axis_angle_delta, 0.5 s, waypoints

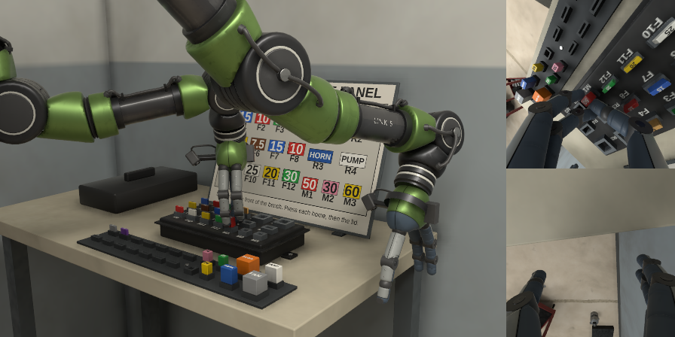R 569 -400 5, 0 0 -100, 100 0 0, 126, tips 0 -75 146, 12 74 147, -12 74 147. L 497 -93 65, -24 -24 -94, 77 54 -33, 0, tips 0 7 141, 12 -17 148, -12 4 139. Base. Camera -225 -773 376, 73 64 -22, 66 -75 -1

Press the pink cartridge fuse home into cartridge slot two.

right position: 0.0 0.0 0.0
left position: 0.0 0.0 0.0; rotation: 0.47 -0.88 0.06 0.5; gripper: 1.9; thumb: 0.0 1.2 0.4; index: 0.0 -0.2 -0.1; middle: 0.0 -2.0 0.6
base: 0.0 0.0 0.0
